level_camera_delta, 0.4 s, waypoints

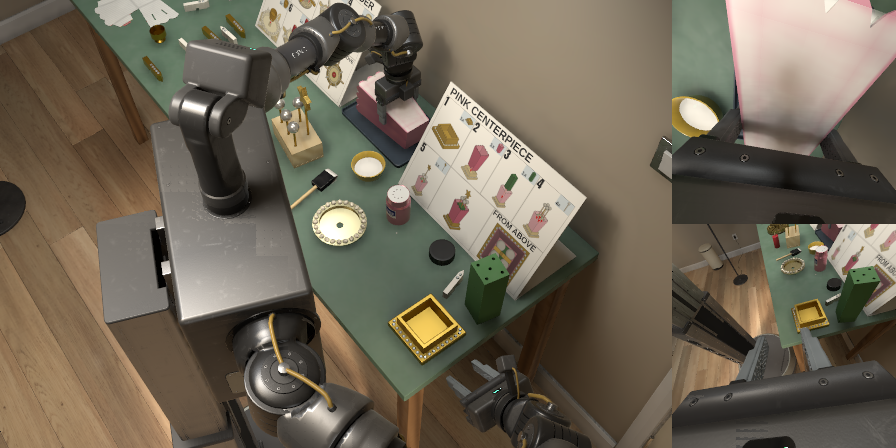R 152 1294 562, -44 57 70, 85 0 53, 45. L 71 1490 1376, 0 100 -1, 82 0 58, 87. Base. Camera 1565, -5 82 57, 100 6 0

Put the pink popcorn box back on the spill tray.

R499500500 L500500500500500500496 B500500500
